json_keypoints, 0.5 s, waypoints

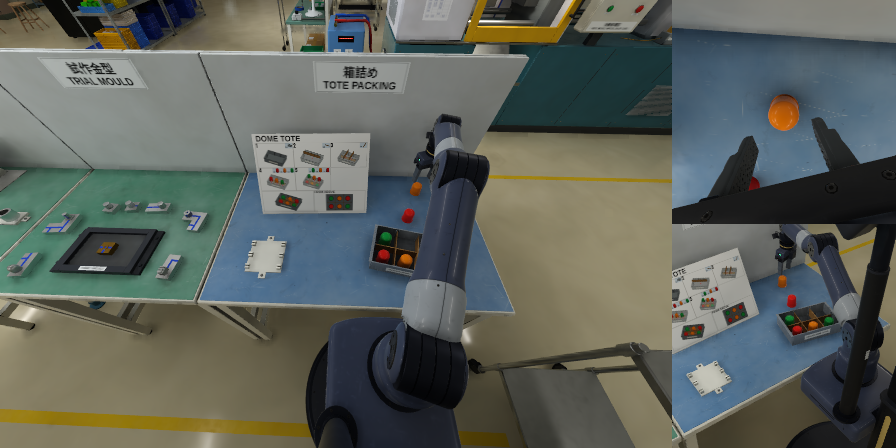R 717 -171 95, 5 3 -100, 35 -94 -1, 60. Base. Camera 16 155 713, 59 2 -81, 3 -100 0
{"arm": {"points": [710.5, -174.8, 214.6, 702.8, -133.5, 95.3, 730.9, -208.2, 94.3]}, "base": [0.0, 0.0, 0.000]}

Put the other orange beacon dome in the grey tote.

{"arm": {"points": [713.2, -171.5, 211.9, 706.3, -130.4, 92.5, 734.3, -205.1, 91.8]}}
